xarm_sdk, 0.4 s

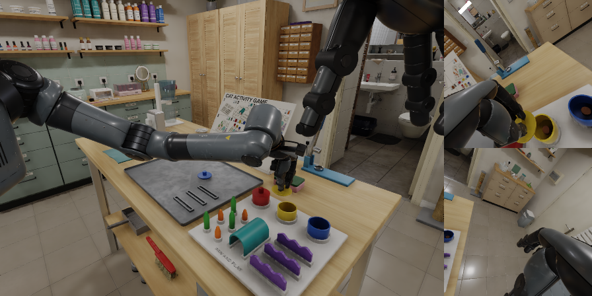R 650 -169 1263, 0 -1 -100, 100 0 0, 96, tips 17 -13 122, 29 106 123, 6 107 125, -18 107 121. L 727 189 978, 0 -1 -100, -71 -70 1, 6, tips 17 -35 123, 24 -56 125, 6 -58 124, -13 -42 57. Camera 493 -353 1319, 11 92 -38, 99 -12 -1
right.set_servo_cartesian([649.7, -169.3, 1263.2, -180.0, 0.3, 89.9])
right.set_gripper_position(850)
right.move_thumb(16.9, -12.7, 121.9)
right.move_index(29.1, 106.0, 123.5)
right.move_middle(5.6, 107.0, 124.6)
right.move_ring(-18.0, 106.8, 121.1)
left.set_servo_cartesian([726.9, 189.3, 978.2, 179.4, -0.2, -45.3])
left.set_gripper_position(50)
left.move_thumb(16.5, -34.7, 123.1)
left.move_index(24.3, -55.9, 124.6)
left.move_middle(5.6, -57.7, 124.2)
left.move_ring(-13.5, -42.0, 57.1)

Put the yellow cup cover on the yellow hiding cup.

right.set_servo_cartesian([649.6, -167.6, 1263.3, -180.0, 0.3, 89.9])
left.set_servo_cartesian([739.1, 174.6, 970.4, 179.8, -0.5, -45.6])
left.set_gripper_position(0)
left.move_thumb(18.6, -51.8, 116.6)
left.move_index(23.3, -46.6, 121.2)
left.move_middle(5.6, -49.4, 120.5)
left.move_ring(-13.3, -41.5, 57.4)
